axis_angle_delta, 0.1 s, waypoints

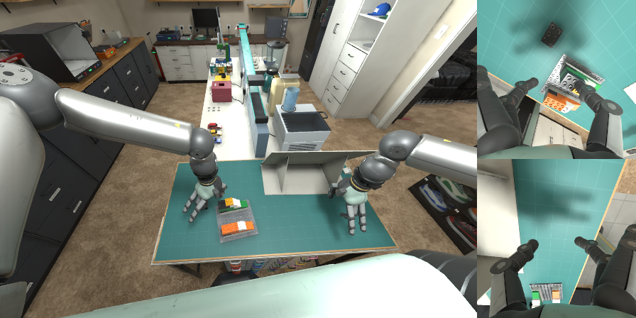R 337 -432 133, 0 0 -100, -100 -8 0, 59, tips 0 -39 145, 23 102 129, 0 38 146, -23 102 129. L 427 45 136, -1 2 -100, 51 -86 -3, 59, tips 0 39 145, 23 -102 129, 0 -38 146, -23 -102 129. Base. Camera 131 -15 716, 64 -10 -76, -15 -99 0

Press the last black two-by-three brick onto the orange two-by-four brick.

right position: 0.0 0.0 0.0; rotation: -0.99 0.09 -0.05 0.3; gripper: 6.0; thumb: 0.0 -0.1 0.0; index: 0.0 -0.1 0.1; middle: 0.0 0.0 0.0; ring: 0.0 0.0 0.0
left position: 1.4 1.6 -1.0; rotation: -0.03 -0.05 -1.00 9.8; gripper: 6.0; thumb: 0.0 0.0 0.0; index: 0.0 0.1 0.0; middle: 0.0 -0.1 0.0; ring: 0.0 0.0 0.0
base: 0.0 0.0 0.0
